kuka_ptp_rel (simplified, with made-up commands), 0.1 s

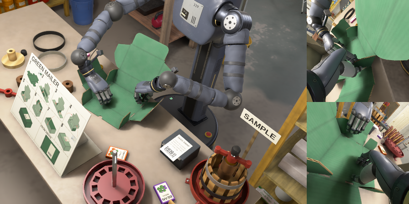R joints 70 9 -83 39 118 -71 -81, 591 -3 20, -11 8 -99, -18 98 10, 40, tips 15 19 124, 21 74 126, 4 74 125, -12 75 122, -28 77 109. L joints 23 35 -29 112 62 -78 -30, 457 128 48, 2 0 -100, -35 94 -1, 0, tips 16 -42 123, 23 -53 125, 4 -55 125, -13 -48 122, -28 -50 110. Torso joints 689. Base. Camera 1146 917 1140, -47 -50 -73, -79 61 10

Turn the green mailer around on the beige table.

R: PTP_REL {A1 -0.07, A2 -0.10, A3 0.01, A4 -0.22, A5 0.01, A6 -0.01, A7 -0.15}
R: GRIP(44.2)
L: PTP_REL {A1 -1.74, A2 0.43, A3 -0.41, A4 3.19, A5 -4.46, A6 1.17, A7 0.40}
SET_torso({t1 0.9})
